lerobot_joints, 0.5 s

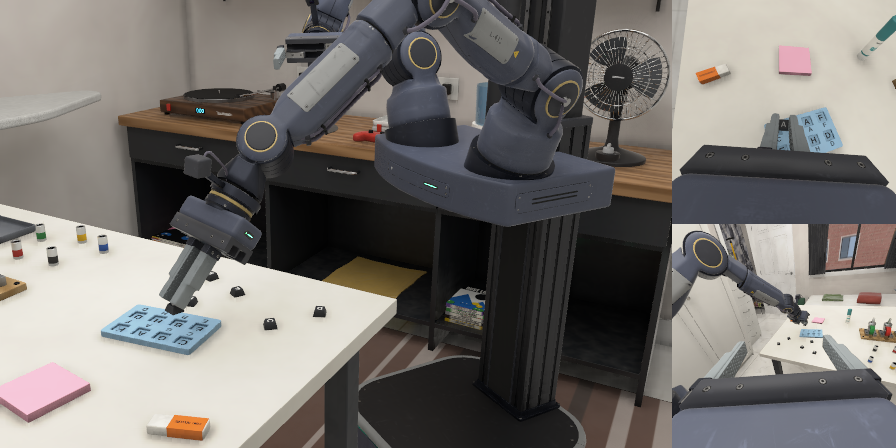R joints 5 5 0 142 102 51 26, 379 -56 305, 53 83 -17, 84 -54 -4, 110. L joints 1 61 -14 67 123 -14 62, 744 309 71, 64 19 -74, 34 -94 6, 13. Torso joints 523. Camera 927 1081 442, -44 -83 -34, -88 47 1
{"right_j1.pos": 4.6, "right_j2.pos": 5.2, "right_j3.pos": 0.4, "right_j4.pos": 142.1, "right_j5.pos": 101.9, "right_j6.pos": 50.6, "right_j7.pos": 26.4, "right_grip.pos": 100, "left_j1.pos": 0.9, "left_j2.pos": 60.8, "left_j3.pos": -13.6, "left_j4.pos": 66.5, "left_j5.pos": 122.9, "left_j6.pos": -14.3, "left_j7.pos": 62.5, "left_grip.pos": 12, "t1.pos": 523.0}

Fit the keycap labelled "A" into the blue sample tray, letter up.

{"right_j1.pos": 4.7, "right_j2.pos": 5.2, "right_j3.pos": 0.3, "right_j4.pos": 142.1, "right_j5.pos": 101.8, "right_j6.pos": 50.7, "right_j7.pos": 26.4, "right_grip.pos": 100, "left_j1.pos": -7.9, "left_j2.pos": 76.4, "left_j3.pos": -22.1, "left_j4.pos": 47.3, "left_j5.pos": 127.5, "left_j6.pos": -30.6, "left_j7.pos": 84.1, "left_grip.pos": 10, "t1.pos": 523.2}
